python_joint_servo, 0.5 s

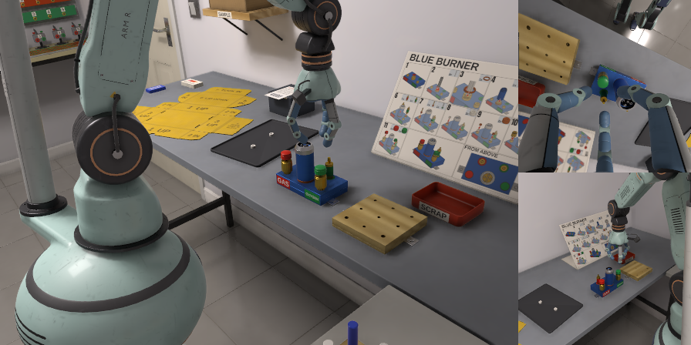R joints 24 8 117 4 49 -99, 357 -157 1020, -1 1 -100, 31 95 0, 43, tips 0 -30 147, 26 15 146, -26 15 146. Torso joints 276. Base. Camera -367 -664 1404, 64 61 -46, 65 -75 -9
arm.servo_j([0.414, 0.138, 2.038, 0.077, 0.854, -1.719])
arm.gripper.move(0.043)
arm.move_thumb(0.000, -0.030, 0.147)
arm.move_index(0.026, 0.015, 0.146)
arm.move_middle(-0.026, 0.015, 0.146)
torso.move(0.276)
base.move(0.000, 0.000, 0.000)

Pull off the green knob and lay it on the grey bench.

arm.servo_j([0.413, 0.154, 2.048, 0.077, 0.827, -1.721])
arm.move_index(0.025, 0.014, 0.147)
arm.move_middle(-0.025, 0.014, 0.147)
